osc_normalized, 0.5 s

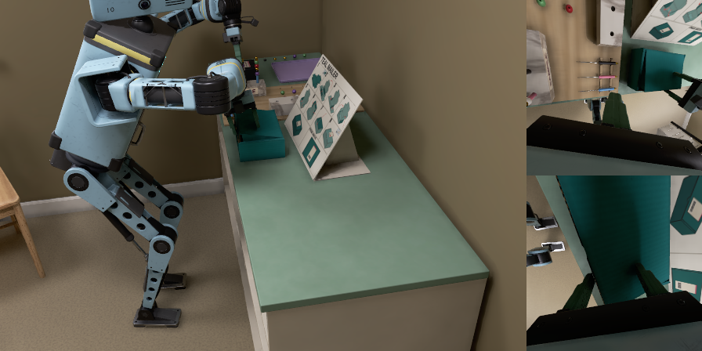R 438 -83 94, 22 2 -98, 97 11 22, 73. L 413 241 216, 13 -37 -92, -4 -93 37, 0. Base. Camera 528 -1727 918, -2 85 -53, 100 0 -5

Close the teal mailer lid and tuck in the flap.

[-0.058, -0.006, -0.123, -0.009, 0.040, 0.001, -0.64, 0.000, 0.000, 0.000, 0.000, 0.000, 0.000, 1.00, 0.000, 0.000, 0.000]
